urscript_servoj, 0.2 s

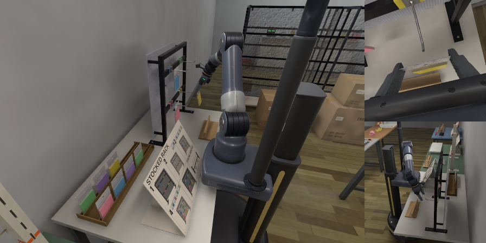R joints 70 40 71 28 63 96, 337 -477 270, 43 3 -90, 5 -100 0, 81. Torso joints 510. Base. Camera 87 706 749, 25 -81 -53, -95 -30 1
servoj([1.2139, 0.7031, 1.2417, 0.4830, 1.1053, 1.6755])
rq_move(68)
set_torso([0.510])
set_base([0.000, 0.000, 0.0000])

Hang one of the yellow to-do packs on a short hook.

servoj([1.1875, 0.7132, 1.2204, 0.4355, 1.1093, 1.7253])
rq_move(76)
set_base([0.000, 0.000, 0.0001])
